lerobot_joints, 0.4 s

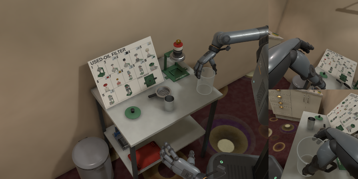R joints -52 59 30 138 96 -54 -12, 315 -325 853, -16 38 -91, 92 40 0, 88, tips 16 -5 123, 28 100 124, 6 99 125, -17 95 121. L joints -31 59 7 112 -18 37 132, 455 295 991, 23 -92 -31, -92 -10 -38, 96, tips 17 13 122, 29 -106 123, 6 -107 125, -18 -107 121. Torso joints 613. Base. Camera 478 924 1978, 15 -69 -71, -99 -16 -6
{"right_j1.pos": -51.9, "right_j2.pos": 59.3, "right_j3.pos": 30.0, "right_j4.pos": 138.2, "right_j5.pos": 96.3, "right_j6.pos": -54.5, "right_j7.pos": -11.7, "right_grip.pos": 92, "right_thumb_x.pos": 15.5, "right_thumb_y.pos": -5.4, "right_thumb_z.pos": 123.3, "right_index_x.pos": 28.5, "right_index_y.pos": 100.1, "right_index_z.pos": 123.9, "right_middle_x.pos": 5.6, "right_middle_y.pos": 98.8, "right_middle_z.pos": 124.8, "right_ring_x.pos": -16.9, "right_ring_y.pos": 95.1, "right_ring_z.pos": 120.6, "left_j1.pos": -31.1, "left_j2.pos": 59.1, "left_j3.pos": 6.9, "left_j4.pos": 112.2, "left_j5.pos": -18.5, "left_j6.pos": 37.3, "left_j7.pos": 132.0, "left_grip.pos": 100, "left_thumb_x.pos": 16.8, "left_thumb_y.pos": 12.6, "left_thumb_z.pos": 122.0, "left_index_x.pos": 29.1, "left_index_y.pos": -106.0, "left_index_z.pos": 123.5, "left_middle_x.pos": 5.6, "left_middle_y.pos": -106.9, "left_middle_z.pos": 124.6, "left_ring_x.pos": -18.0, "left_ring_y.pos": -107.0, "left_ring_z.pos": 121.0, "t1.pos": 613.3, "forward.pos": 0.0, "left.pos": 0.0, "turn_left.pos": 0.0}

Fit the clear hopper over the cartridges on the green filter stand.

{"right_j1.pos": -52.2, "right_j2.pos": 59.0, "right_j3.pos": 31.8, "right_j4.pos": 138.9, "right_j5.pos": 97.1, "right_j6.pos": -55.5, "right_j7.pos": -11.1, "right_grip.pos": 76, "right_thumb_x.pos": 18.8, "right_thumb_y.pos": 29.0, "right_thumb_z.pos": 125.1, "right_index_x.pos": 26.5, "right_index_y.pos": 72.1, "right_index_z.pos": 126.1, "right_middle_x.pos": 5.6, "right_middle_y.pos": 85.5, "right_middle_z.pos": 124.8, "right_ring_x.pos": -16.8, "right_ring_y.pos": 94.9, "right_ring_z.pos": 120.6, "left_j1.pos": -31.2, "left_j2.pos": 59.0, "left_j3.pos": 7.0, "left_j4.pos": 112.2, "left_j5.pos": -18.4, "left_j6.pos": 37.4, "left_j7.pos": 132.0, "left_grip.pos": 100, "left_thumb_x.pos": 16.8, "left_thumb_y.pos": 12.6, "left_thumb_z.pos": 122.0, "left_index_x.pos": 29.1, "left_index_y.pos": -105.9, "left_index_z.pos": 123.5, "left_middle_x.pos": 5.6, "left_middle_y.pos": -106.9, "left_middle_z.pos": 124.6, "left_ring_x.pos": -18.0, "left_ring_y.pos": -107.0, "left_ring_z.pos": 121.0, "t1.pos": 613.3, "forward.pos": 0.0, "left.pos": 0.0, "turn_left.pos": 0.0}
